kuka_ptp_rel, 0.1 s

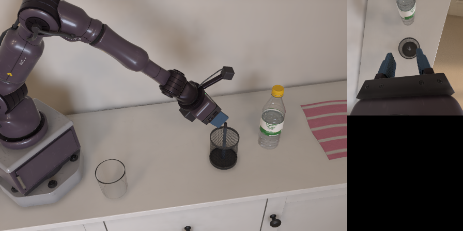R joints -14 35 24 106 37 11 111, 383 321 998, 25 55 -79, 91 -42 0, 50. Camera 740 -250 1646, -47 54 -70, 79 61 -5

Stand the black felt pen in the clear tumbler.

PTP_REL {A1 -0.01, A2 0.00, A3 -0.01, A4 0.00, A5 0.14, A6 0.00, A7 -0.14}
